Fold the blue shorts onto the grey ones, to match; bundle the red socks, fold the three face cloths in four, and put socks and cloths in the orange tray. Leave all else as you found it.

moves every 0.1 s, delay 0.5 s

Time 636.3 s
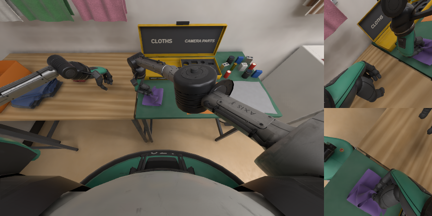C560 R482630350561579497421561505000t516531624i520546624m503544624r487547622l472549610e521551292 L430608347500600500474500404027t515474624i521433626m504433625r487432622l473430609e378550252 E500557

hold
hold
hold
hold
hold
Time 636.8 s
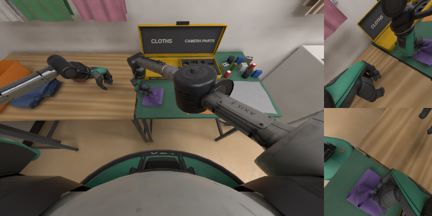C560 R482630350561579497421561505000t516531624i520546624m503544624r487547622l472549610e521551292 L430608347500600500474500404027t515474624i521433626m504433625r487432622l473430609e378550252 E500557

hold
hold
hold
hold
hold
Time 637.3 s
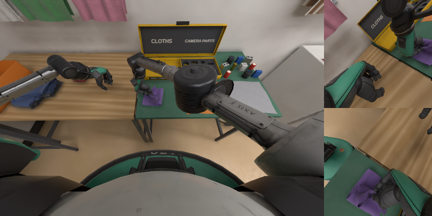C560 R482630350561579497421561505000t516531624i520546624m503544624r487547622l472549610e521551292 L430608347500600500474500404027t515474624i521433626m504433625r487432622l473430609e378550252 E500557

hold
hold
hold
R500500499500500501500t502524491i499487494m502496497r500501500
R500502499500500503500t501516495i500498498m501504499r500507501l499505500
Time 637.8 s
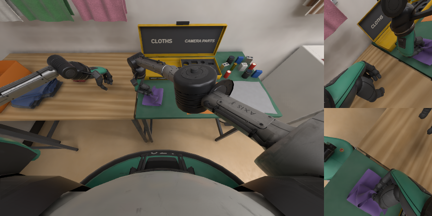C560 R482630350561579497421561505000t516531624i520546624m503544624r487547622l472549610e521551292 L430608347500600500474500404027t515474624i521433626m504433625r487432622l473430609e378550252 E500557

R501502500500500506500t499502499i501514502m500516501r499516501l499517501
R501502499500500508500t498494501i500521501m499520501r499519500l501517500
R501502499500500509500t498491501i500519501m500516500r501512500l501514500
R500502499501500510500i500513500m500512501r501509499l501506499
R499501499501500510500i500505500m500505500l500505499
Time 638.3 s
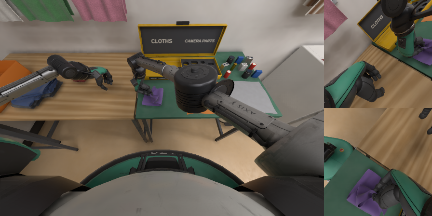C560 R482630350560580497421561504000t516531624i521546624m504545624r487547621l472549610e524551294 L430608347500600500474500404027t515474624i521433626m504433625r487432622l473430609e378550252 E500557

R499501499500500510500
R499502499500500511500r500501500
R498502500500500511500t501500500
R498501500500500512500
R497501499501501512500
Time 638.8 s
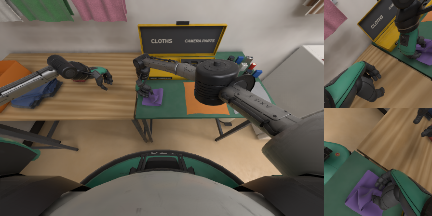C560 R481632350548588498412548505027t514526624i521568625m504567625r487567622l472568610e539552299 L430608347500600500473500404027t515474624i521433626m504433625r487432622l473430609e378550252 E500557

R496501499501501511500
R495500500500500510500
R496500500500500509500
R496500500500500508500
R495500499500500508500
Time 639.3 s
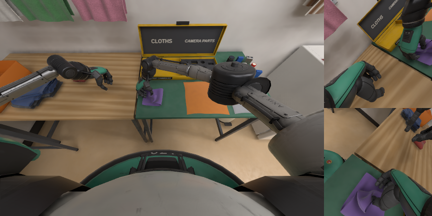C560 R480633350529596498404529505029t515525624i521569625m504568625r487569621l472571609e550555300 L430608347500600500474500404027t515474624i521433626m504433625r487432622l473430609e378550252 E500557

R495500499501500507500
R496500500501500506500
R495500500500500506500
R495500500500500506500
R495500500500500505500
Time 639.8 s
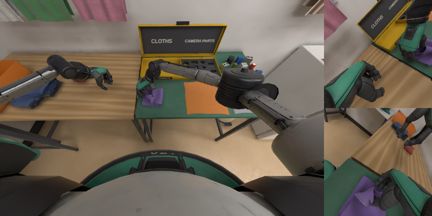C560 R476633350512599499401513506029t515525624i521569625m504568625r487569621l472571609e555559298 L430608347500600500474500404027t515474624i521433626m504433625r487432622l473430609e378550252 E500557

R495499500500500504500
R495499499500500503500
R495500500501500503500
R494500500500500503500
R494499500500500503500
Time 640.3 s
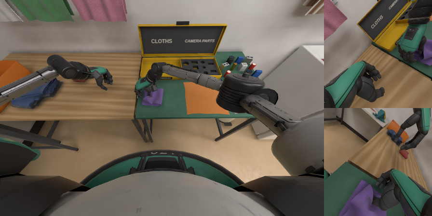C560 R473633350501600500400501506029t515525624i521569625m504568625r487569621l472571609e556562297 L430608347500600500474500404027t515474624i521433626m504433625r487432622l473430609e378550252 E500557

R494499499500500503500
R495500500
R495500500500500502500
R495499500500500502500
R494499500501500502500
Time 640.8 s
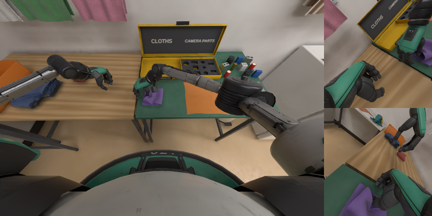C560 R470633350495600500400495506029t515525624i521569625m504568625r487569621l472571609e555564296 L430608347500600500474500404027t515474624i521433626m504433625r487432622l473430609e378550252 E500557

R494499500
R494499500500500501500
R494499500
R495500500
hold
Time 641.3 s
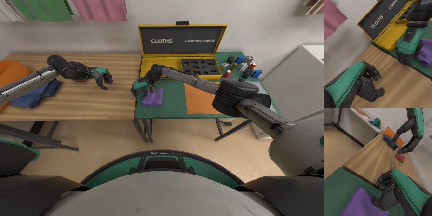C560 R467633350491600500401491506029t515525624i521569625m504568625r487569621l472571609e553565296 L430608347500600500474500404027t515474624i521433626m504433625r487432622l473430609e378550252 E500557

hold
hold
hold
R500499500t500499500i500501500m500502500r500502500l500501500 Li500499500m500499500r500499500l500499500
R499497500t500493500i500507500m500507500r500507500l500507500 Lt500506500i500493500m500494500r500493500l500494500
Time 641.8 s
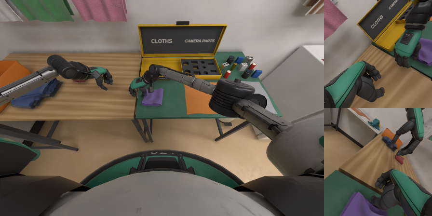C560 R464633350490600500401490506029t515525624i521569625m504568625r487569621l472571609e551565295 L430608347500600500474500404027t515474624i521433626m504433625r487432622l473430609e378550252 E500557

R499494500t500491500i500509500m500510500r500510500l500509500 L500499500t500510500i500489500m500489500r500489500l500489500
R499492500i500508500
R498491500r500504500l500504500 L500498500
R498491500500501499500
R499491499 L500499499
R499491499500501499500
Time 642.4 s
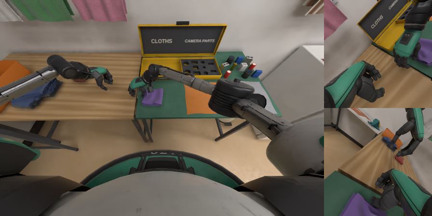C560 R464632350490600501401490506039t515520624i521574625m504574625r487575621l472577609e551564296 L430608347500600500474500404037t514479624i521427626m504427625r487426622l472425610e378550252 E500557

R500491500500501499500 L501499499
R500490500500501499500
R500490500500502499500 L501499499
R502490499500503499500 L502500499
R506489498500505499500 L503501498
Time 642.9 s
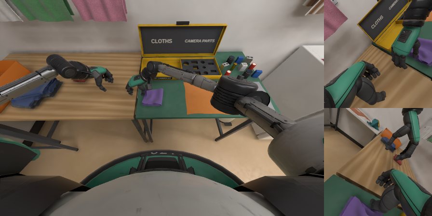C560 R463627350492600501401491507047t515516624i521578625m504578625r487579621l472581609e552562297 L430607347500600500474500404047t514484624i521422626m504422625r487421622l472419609e378549252 E500557

R512489497500507499500 L505501497501500500500
R517489496499510499500 L507501496
R522488495499513499500 L510501496
R527488495499515499500e536488500 L512501495
R531490494499516499500 L514502495500500499500
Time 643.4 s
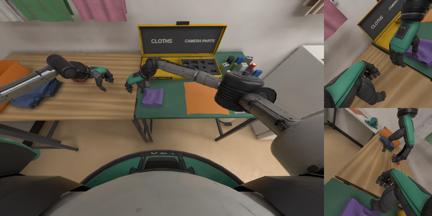C560 R464622350493600501401493512047t515516624i521578625m504578625r487579621l472581609e557560298 L431608347500600500474500404047t514484624i521422626m504422625r487421622l472419609e378549252 E500557

R532491493499517499500 L515503494
R532493493499517499500 L516503494501500500500
R531494493499517499500 L515503494
R529497493499516499500 L515503494
R526499494500514500500 L516503494
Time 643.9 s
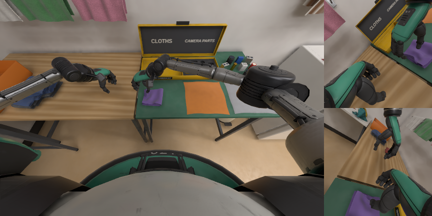C560 R477616347495600502407495535047t515516624i521578625m504579625r487579621l472581609e574555298 L436608344500600501474501404047t514484624i521422626m504422625r487421622l472419609e379551252 E500557

R525500494500513500500 L517503495
R524500493499513499500 L517504495
R524501493499513499500 L518504495
R523501493499513500500 L518504494501500500500
R523501493500513500500e516499488 L519504494
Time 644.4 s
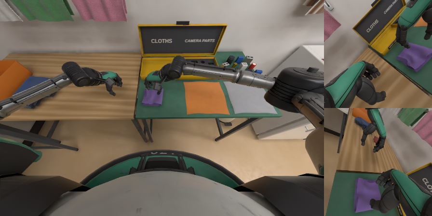C560 R493613344496600503421496561047t515516624i521578625m504579625r487579621l472581609e590554292 L444610341500600502474502403047t514484624i521422626m504421625r487421622l472419609e380555253 E500557

R522501493500512499500 L519504494
R521501493500511499500 L519505494
R520503493499511499500 L519505495500499499500
R520503493499511500500 L518504495
R519502494500510500500 L518504495
